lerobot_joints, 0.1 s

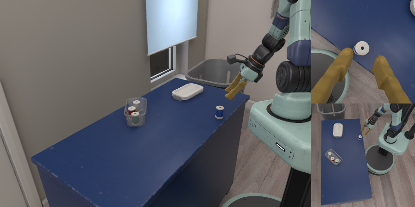R joints 107 9 143 -120 -33 -132, 95 -242 112, 40 -29 -87, -49 -87 7, 32. Torso joints 497. Camera 579 486 502, -23 -86 -46, -96 27 -3
{"j1.pos": 107.5, "j2.pos": 8.6, "j3.pos": 142.8, "j4.pos": -120.0, "j5.pos": -33.2, "j6.pos": -131.6, "grip.pos": 32, "t1.pos": 497.4}

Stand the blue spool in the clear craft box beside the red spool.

{"j1.pos": 105.8, "j2.pos": 11.8, "j3.pos": 142.7, "j4.pos": -114.9, "j5.pos": -31.1, "j6.pos": -136.0, "grip.pos": 60, "t1.pos": 497.4}
